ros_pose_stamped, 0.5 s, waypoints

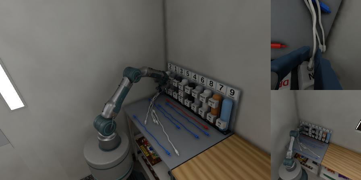R 689 290 60, 11 43 -89, 0 90 44, 19. Base. Camera -54 -887 867, 33 82 -48, 89 -43 -13
pose: {position: {x: 0.6889, y: 0.2899, z: 0.0599}, orientation: {x: 0.014, y: 0.973, z: 0.224, w: 0.054}}
gripper: {position: 0.0192}
base: {forward: 0.0000, left: 0.0000, turn_left: 0.000}

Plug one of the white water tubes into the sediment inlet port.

pose: {position: {x: 0.6896, y: 0.2900, z: 0.0602}, orientation: {x: 0.014, y: 0.973, z: 0.223, w: 0.055}}
gripper: {position: 0.0062}
